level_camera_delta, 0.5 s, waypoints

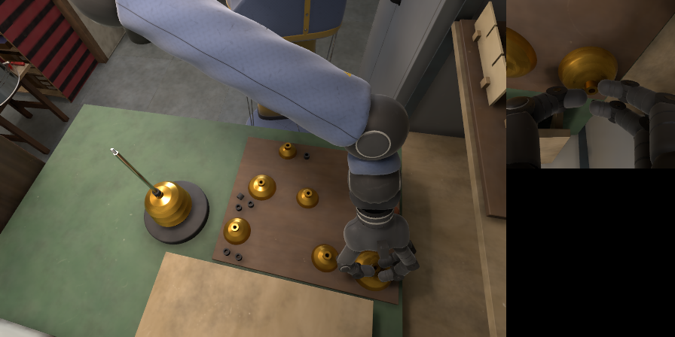R 195 644 79, 18 89 -42, 98 -16 9, 7, tips 0 -16 158, 15 18 160, -15 9 160. Base. Camera 1624, -9 88 47, 99 10 0

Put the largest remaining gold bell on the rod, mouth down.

R500472500500500500493t500511495i500490496m500493495 B500500500
